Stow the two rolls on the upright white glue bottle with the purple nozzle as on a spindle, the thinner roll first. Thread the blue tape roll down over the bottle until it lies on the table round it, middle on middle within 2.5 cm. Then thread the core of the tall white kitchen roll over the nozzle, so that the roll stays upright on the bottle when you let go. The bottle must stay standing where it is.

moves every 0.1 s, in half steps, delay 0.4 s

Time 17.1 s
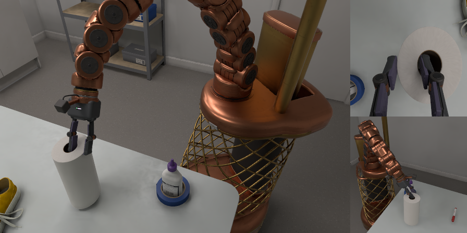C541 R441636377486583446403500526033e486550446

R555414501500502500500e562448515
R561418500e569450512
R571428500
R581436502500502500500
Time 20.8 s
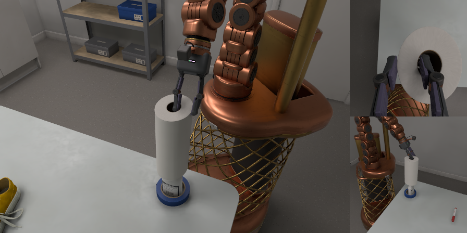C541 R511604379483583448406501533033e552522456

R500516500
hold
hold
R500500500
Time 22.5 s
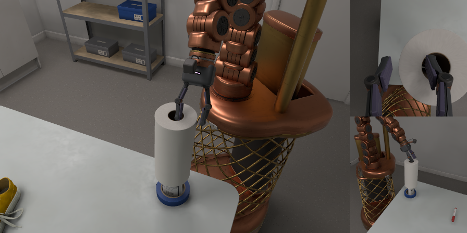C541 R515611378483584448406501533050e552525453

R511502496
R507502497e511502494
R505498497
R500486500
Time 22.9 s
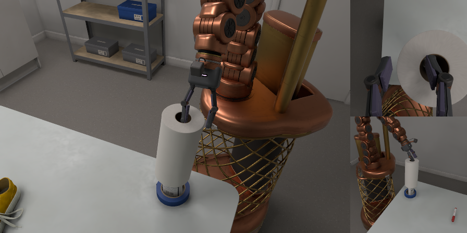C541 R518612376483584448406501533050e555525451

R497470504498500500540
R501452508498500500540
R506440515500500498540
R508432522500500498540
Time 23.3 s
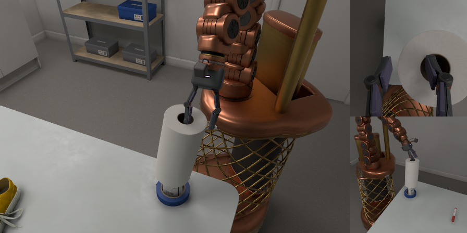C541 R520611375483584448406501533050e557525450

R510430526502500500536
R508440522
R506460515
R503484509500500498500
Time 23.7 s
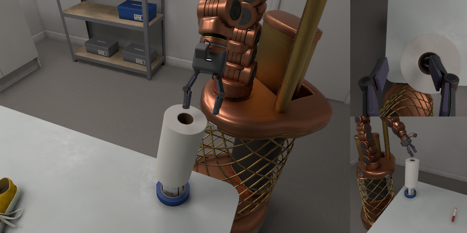C541 R520600378483583447406502533065e561522455

R500494502
hold
hold
hold
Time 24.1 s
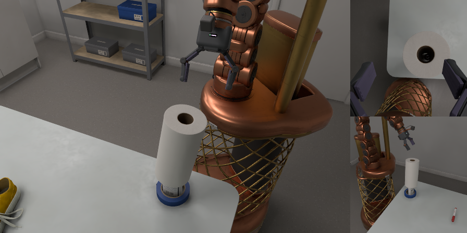C541 R522589382483583448406501533096e567519460

hold
hold
hold
hold
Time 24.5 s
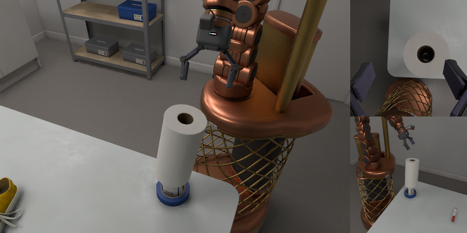C541 R522589382483583448406502533096e567519461

hold
hold
hold
hold
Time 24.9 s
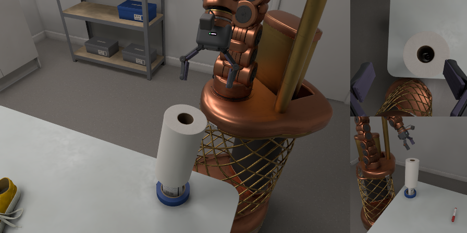C541 R522589382483583448406502533096e567519461

done
